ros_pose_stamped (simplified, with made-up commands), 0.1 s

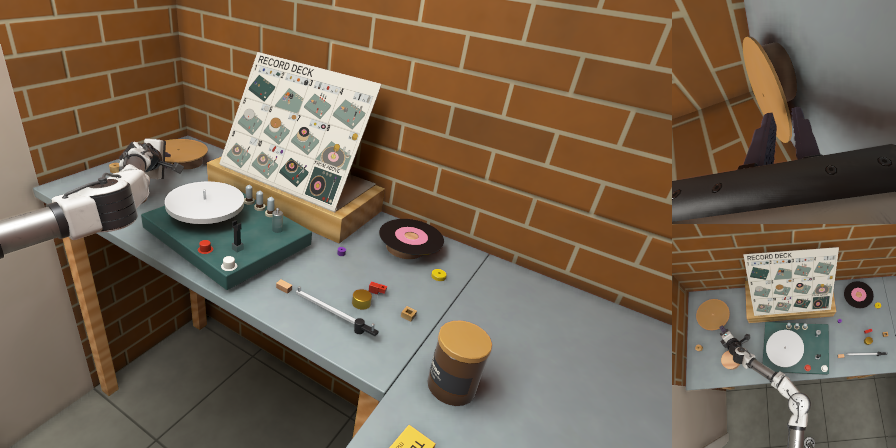R 1040 -171 57, 90 -1 -44, -44 0 -90, 20. Base. Camera -321 -693 719, 85 -1 -52, 4 -100 8
pose: {position: {x: 1.0397, y: -0.1707, z: 0.0573}, orientation: {x: -0.598, y: 0.602, z: -0.376, w: 0.374}}
gripper: {position: 0.0199}
base: {forward: 0.0000, left: 0.0000, turn_left: 0.000}

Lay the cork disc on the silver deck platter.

pose: {position: {x: 1.0438, y: -0.1709, z: 0.0553}, orientation: {x: -0.597, y: 0.602, z: -0.376, w: 0.373}}
base: {forward: 0.0001, left: -0.0001, turn_left: 0.000}
